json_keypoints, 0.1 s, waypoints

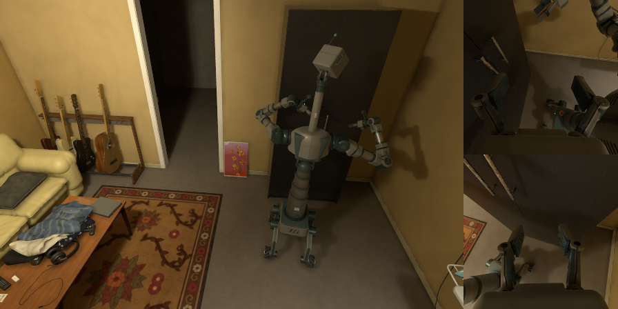R 417 -378 663, 69 42 -59, 46 -88 -9, 55. L 303 -17 795, 24 -82 -52, -97 -26 -4, 96. Base. Camera -1646 200 1660, 80 19 -57, 23 -97 0
{"right": {"points": [334.1, -428.5, 733.0, 399.4, -344.5, 666.0, 434.4, -410.9, 659.3]}, "left": {"points": [273.9, 81.3, 858.0, 246.7, -31.6, 792.6, 358.7, -2.0, 797.6]}, "base": [0.0, 0.0, 0.000]}

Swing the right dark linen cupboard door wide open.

{"right": {"points": [348.7, -409.4, 724.5, 410.3, -320.0, 660.8, 447.2, -385.5, 649.9]}, "left": {"points": [274.0, 81.1, 857.7, 246.7, -31.8, 792.3, 358.8, -2.3, 797.5]}, "base": [0.1, -0.6, 0.000]}
